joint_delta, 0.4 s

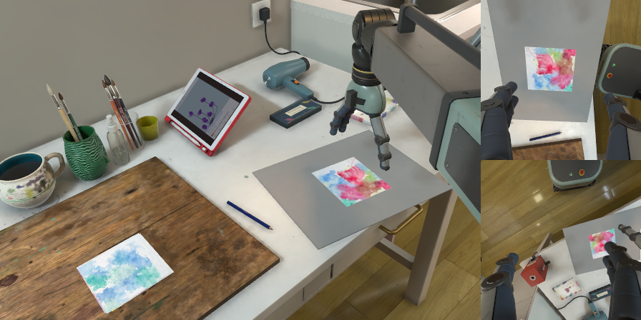R joints 3 103 133 0 -103 -88, 589 -195 279, 0 0 -100, 9 100 0, 126, tips 0 -75 146, 12 74 147, -12 74 147. L joints -14 88 221 0 -88 23, 671 12 128, 0 0 -100, -99 -15 0, 126, tips 0 75 145, 12 -74 146, -12 -75 146. Torso joints 641. Camera 47 434 645, 77 -20 -60, -30 -95 -7

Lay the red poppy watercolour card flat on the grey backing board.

L500502500500497500500i500500500m500500500
